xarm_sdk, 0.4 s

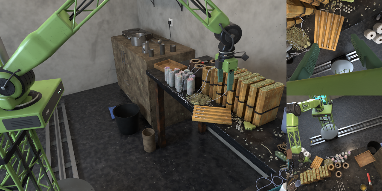R 1009 -38 1062, 7 2 -100, 7 -100 -1, 77. Base. Camera 583 -879 1524, 4 87 -49, 99 -9 -8
arm.set_servo_cartesian([1008.8, -37.5, 1062.4, -179.3, -4.1, 4.0])
arm.set_gripper_position(628)
base.move(0.0, 0.0, 0.0)

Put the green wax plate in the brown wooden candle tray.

arm.set_servo_cartesian([1049.9, -81.7, 998.7, -179.4, -14.4, 12.9])
arm.set_gripper_position(629)
base.move(-0.1, 0.2, 0.0)
